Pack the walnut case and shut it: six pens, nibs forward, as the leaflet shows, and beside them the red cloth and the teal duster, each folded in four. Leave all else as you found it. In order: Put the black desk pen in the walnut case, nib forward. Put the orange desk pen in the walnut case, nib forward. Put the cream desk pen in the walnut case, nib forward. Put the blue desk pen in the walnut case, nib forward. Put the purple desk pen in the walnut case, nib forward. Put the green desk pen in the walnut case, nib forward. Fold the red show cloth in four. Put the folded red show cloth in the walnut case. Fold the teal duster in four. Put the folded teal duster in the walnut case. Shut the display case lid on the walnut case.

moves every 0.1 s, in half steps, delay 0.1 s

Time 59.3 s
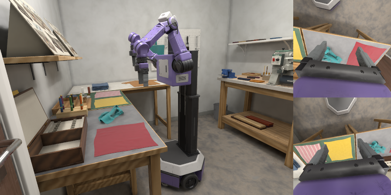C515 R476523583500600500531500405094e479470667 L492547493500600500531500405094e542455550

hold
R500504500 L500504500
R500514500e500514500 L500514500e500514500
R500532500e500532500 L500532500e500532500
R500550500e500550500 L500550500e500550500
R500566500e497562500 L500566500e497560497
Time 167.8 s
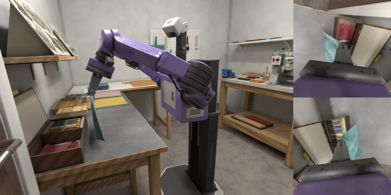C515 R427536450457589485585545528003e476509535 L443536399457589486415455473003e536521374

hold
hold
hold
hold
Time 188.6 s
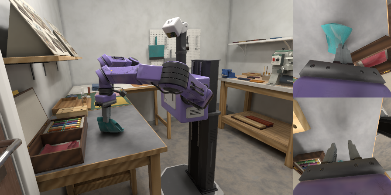C515 R436563496500600500595500531038e470518572 L448576423491599493446490417003e523522381

L490464403486600508500e542538454
L490466406486596508500e540540458
L492472420487582507500
L496478439490564507500
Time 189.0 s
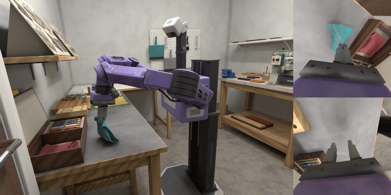C515 R436563495500600500595500531038e470518572 L446570409484598493414482453003e529528374

L497486462493542504500
hold
hold
hold
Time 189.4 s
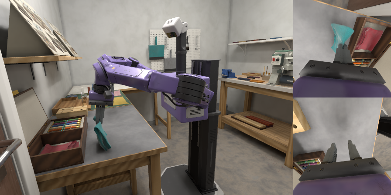C515 R436563495500600500595500531038e470518572 L446569404481598493407480470003e531530372

hold
L500500500
hold
hold
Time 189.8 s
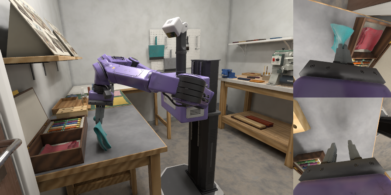C515 R436563495500600500595500531038e470518572 L446569404481598493407480470003e531530372

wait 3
L497500500499500501500
L478502493498500507500
L454506485495502513500
L418512475493502522500
L390516466492502527500e457524515
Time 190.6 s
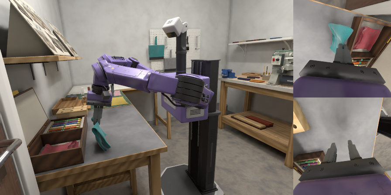C515 R436563495500600500595500531038e470518572 L441569403476597492408475470003e529530373

L374522461492500527500e447528522
L371526460493500522500
L378532462
L387536465
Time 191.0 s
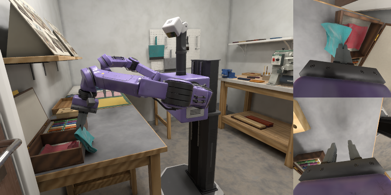C515 R436563495500600500595500531038e470517572 L423573397466593489411464471003e520534377

L399544467498500504500
L411550471
L423556475500500500500e441536548
L434558479
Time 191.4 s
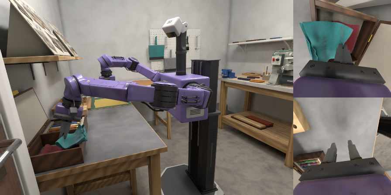C515 R436563495500600500595500531038e470517572 L407581392465593489411464471003e510537385

L440554482501500499500
L443544482
L450530484
L459520488499500501528
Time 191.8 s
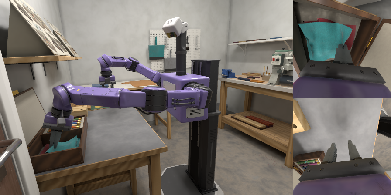C515 R436563495500600500595500531038e470517572 L399587389466594489411465471003e502542393

L471512492499500501500
L480506493
L483502494
L483496494
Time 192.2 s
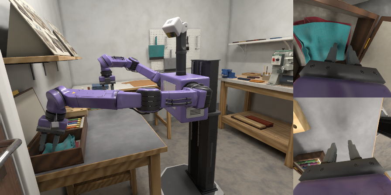C515 R436563495500600500595500531038e470517572 L396588388466593489411464471031e499544398

L489476497498500504500
L499454501497500511500
L512426508495500518500
L529408514492500524506e564458419
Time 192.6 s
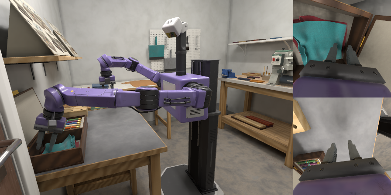C515 R436563496500600500595500531038e470518572 L395584388462592488413460472031e499541397

L547398528489500532500e583456405
L559398544487500539530e596460404
L558400555485500546500e596464415
L550408560485500552508e585472433
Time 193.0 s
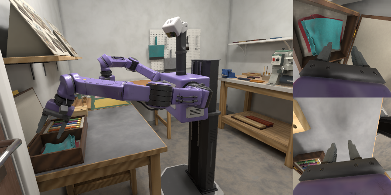C515 R436563495500600500595500531038e470518572 L403567394444581481423441475070e512535384

L535426552488500546500
L521448541490502536500
L510468526493502522500
hold
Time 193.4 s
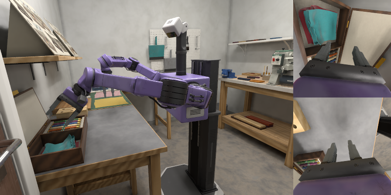C515 R436563496500600500595500531038e470518572 L406559400431568477435427479070e520532378

hold
L501498501
hold
hold
L487490504500500506500
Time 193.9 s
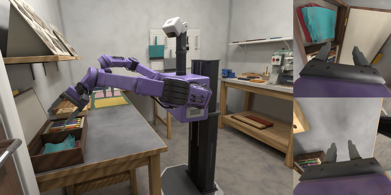C515 R436563495500600500595500531038e470518572 L407558400429567477436426480070e521532378

L470478506497500511510
L440456514492500524500
L414436519490500534508
L394422524487502542500e446498547
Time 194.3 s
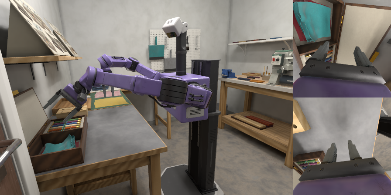C515 R436563495500600500595500531038e470517572 L398552402422558475445418482088e517531380

L387416525487502545500e440500555
L387422519487502542500e439504561
L392434512490500536504e441506565
L402454503492500527500
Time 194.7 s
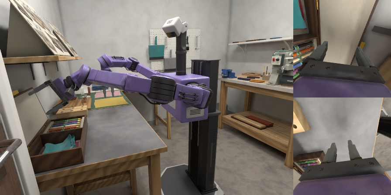C515 R436563495500600500595500531038e470518572 L382541404413540472462408488092e509531389

L413470493
L430486488
L447494486
L462504488500500497500
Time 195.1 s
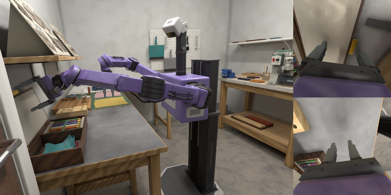C515 R436563496500600500595500531038e470517572 L372539403411535472466406489092e501532398

L476512492503500492500
L489516497
L499514501503500494487
L514504503500500503500
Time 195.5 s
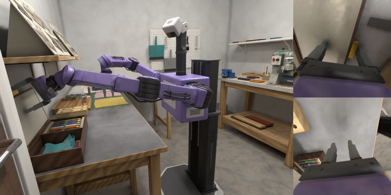C515 R436563496500600500595500531038e470517572 L369540402412538472464407488079e499533402

L527500508498500507483
L538492512497500511500e533494448
L545498513497500508478e539494445
L556492517e543492444
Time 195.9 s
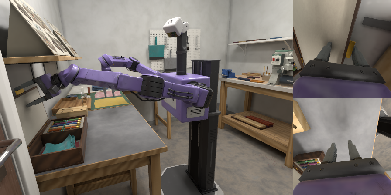C515 R437563496500600500595500531038e470517572 L376534404409530471471405491045e503531396

L564504520500502500484
L580504525502502493500
L594518528503502486488
L605528531505500482500e557488447
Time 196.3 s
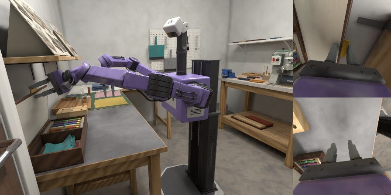C515 R437563496500600500595500531038e470518572 L388533408410532471470405490022e510529388

L609542533505500479492e555496450
L608554532507500480500
L603566530505500482500
L598574530503500489500
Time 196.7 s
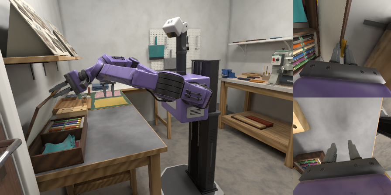C515 R436563495500600500595500531038e470518572 L402539413413540472462408488016e518528381

L594578528500500497500
L585586528498500507500e540530461
L575594523495500515497e534540463
L564600520493500520500e524552467
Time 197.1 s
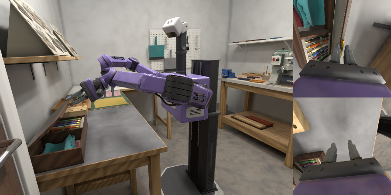C515 R436563496500600500595500531038e470518572 L414551417412539472463408488013e525531375

L556604517493500522500
L546604515495500524500
L536602513495502524500
L526592511493502522500
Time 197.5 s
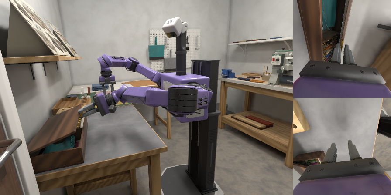C515 R436563495500600500595500531038e470517572 L422567419409528471474404491013e526539372

L521580508493502520500
L514564506495500515500
L510550505
L504534502498500507500
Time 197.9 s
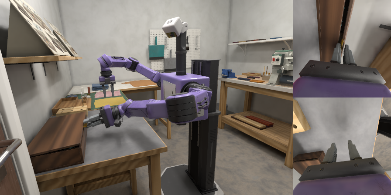C515 R436563495500600500595500531038e470517572 L424578420406519471482402494014e525545372

L503522500
L504510502
L508502503
L520498507
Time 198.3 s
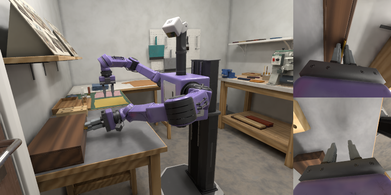C515 R436563495500600500595500531038e470517572 L425580420406517470484401495013e525547372

L532494508502500496509
L551484508505500482500e530490486
L564470504511498465512e543472482
L571458500515500448500e556460478
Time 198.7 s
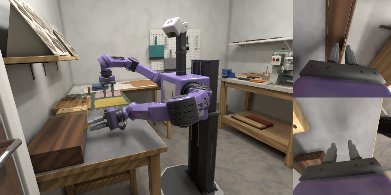C515 R436563495500600500595500531038e470518572 L431578421407523471478403493034e528545370

L571448497520500436511
L570444496521500432500
L565444497521502432505
L555452498520502441500
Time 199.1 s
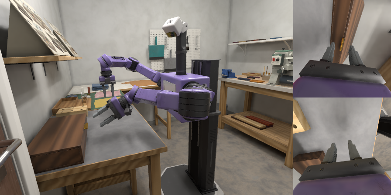C515 R436563495500600500595500531038e470517572 L442570420422558475445418483050e536538368

L543462499515502454500
L528476501
L514486501505500485500
hold
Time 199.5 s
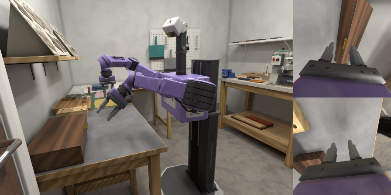C515 R436563495500600500595500531038e470517572 L446566420432570479433429479050e538533368

L501498501
hold
hold
hold
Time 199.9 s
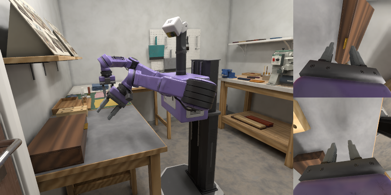C515 R436563495500600500595500531038e470517572 L446566420433571479433429479050e538533368

hold
hold
hold
hold
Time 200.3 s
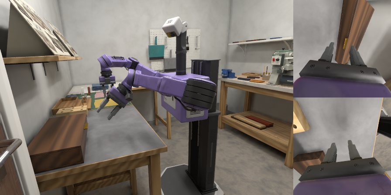C515 R436563495500600500595500531038e470517572 L446566420433571479433429479050e538533368

hold
hold
hold
hold
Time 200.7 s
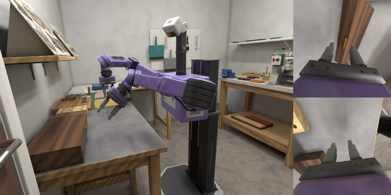C515 R436563495500600500595500531038e470517572 L446566420433571479433429479050e538533368

done
